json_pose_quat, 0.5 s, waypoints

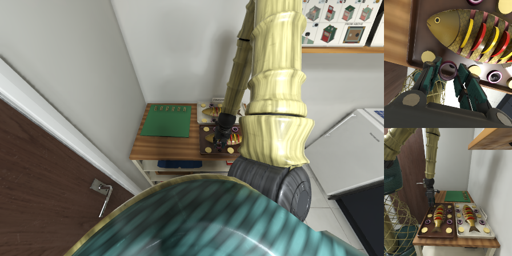R 342 -470 86, 1 1 -100, -65 -76 -1, 39. Base. Head -40 51. Camera 107 -50 790, 49 -41 -77, -65 -76 0
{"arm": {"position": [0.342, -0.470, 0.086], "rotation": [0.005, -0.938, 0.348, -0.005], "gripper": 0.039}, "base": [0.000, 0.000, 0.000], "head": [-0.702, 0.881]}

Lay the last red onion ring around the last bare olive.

{"arm": {"position": [0.331, -0.477, 0.055], "rotation": [0.001, -0.938, 0.348, -0.003], "gripper": 0.038}}
